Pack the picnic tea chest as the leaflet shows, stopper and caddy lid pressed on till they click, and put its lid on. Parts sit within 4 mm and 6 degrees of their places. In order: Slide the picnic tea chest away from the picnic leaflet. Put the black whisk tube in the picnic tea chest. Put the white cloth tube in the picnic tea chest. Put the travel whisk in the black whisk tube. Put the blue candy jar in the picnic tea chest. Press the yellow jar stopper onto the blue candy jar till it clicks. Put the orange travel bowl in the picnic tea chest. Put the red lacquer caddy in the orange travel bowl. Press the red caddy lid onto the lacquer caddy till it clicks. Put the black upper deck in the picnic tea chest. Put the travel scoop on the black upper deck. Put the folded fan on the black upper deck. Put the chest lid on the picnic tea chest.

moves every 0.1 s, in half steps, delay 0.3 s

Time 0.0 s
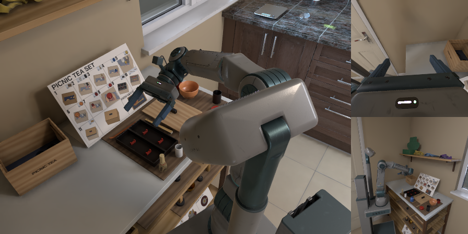C542 R469640406443538427422503562110e548597377

hold
R500496500
R500488500e500488500
R500476500e502474501
R500464500e500462500
R500454500e498458496
R500448500e496458495
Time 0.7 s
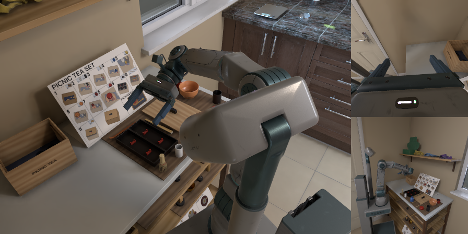C542 R469638406443538427422503562110e548596377

R501452498e498460496
R500458500e498460499
R500460500e500460500
R500462500e502460501
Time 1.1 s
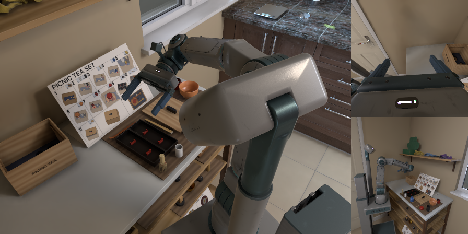C542 R469628406443538427422503562110e548587377

R500462500e502460501
R500460500e500460500
R500460500e500460500
R500460500e500460500
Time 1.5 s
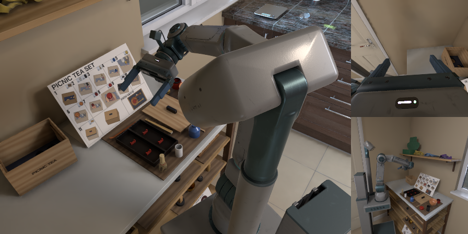C542 R469619406443538427422503562110e548579376

R500462500e502460501
R500462500e502460501
R500460500e500460500
R500458500e498460499
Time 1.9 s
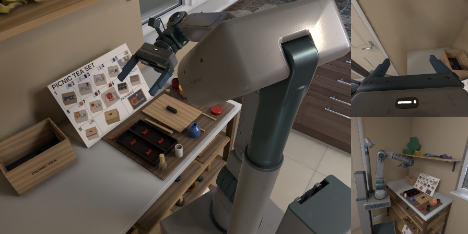C542 R469610406443538427422503562110e548570376

R500464500e502460501
R500474500e505460506
R502486501e504476505
Re502494501
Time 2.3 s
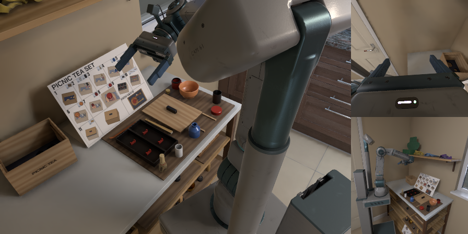C542 R469602406443538427422503562110e548561376

hold
hold
hold
B499500500
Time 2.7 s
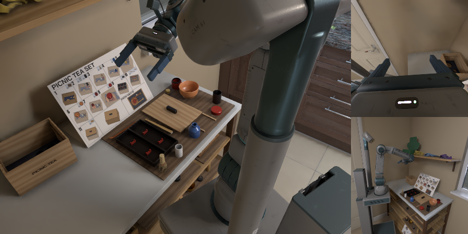C542 R469599406443537427422503562110e548556377

B490500500
B476500500
B462500500
B451500500
B445500500
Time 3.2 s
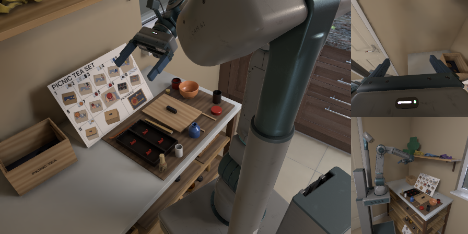C542 R470599406443537426422503562110e549556376

B444500500
B449500500
B459500500
B473500500
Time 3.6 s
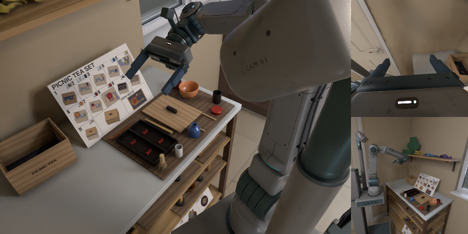C542 R481599388443537426422503562110e560556359

B488500500
B498500497
B502500491
R500500500 B502500482
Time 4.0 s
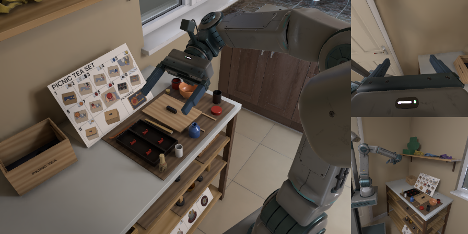C542 R491599372443538427422503562110e569556344

B502500474
B502500467
B502500461
R502500501 B502500455
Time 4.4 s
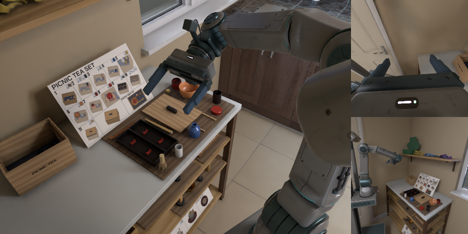C542 R492599375442538428423503564110e570556344

B503500449
B504500443
B504500438
B504500433
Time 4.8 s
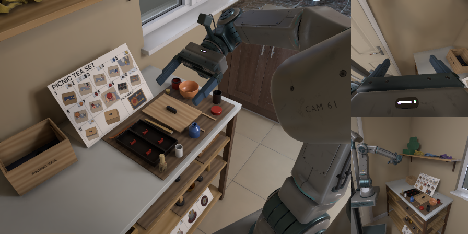C542 R499599384434538435431503572110e573556345

B504500429
B504500425
B505500422
B505500419
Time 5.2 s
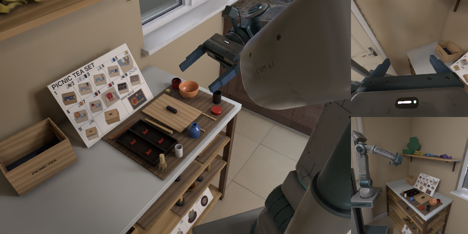C542 R512599397423538448445503584110e578556345

R502500501 B505500417
B505499415
B506499414
B505499415
